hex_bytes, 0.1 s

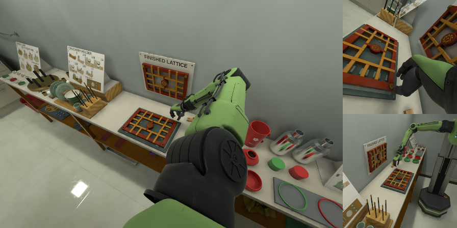R 31 684 584, 1 100 0, -73 1 69, 27, tips 15 26 124, 23 68 126, 7 67 126, -10 40 66. Base. Head -65 48. Camera 776, 0 74 67, 100 0 0

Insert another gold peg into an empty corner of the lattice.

7FF80181D800800800B7D800800800800800800800800800800800800800800800800800
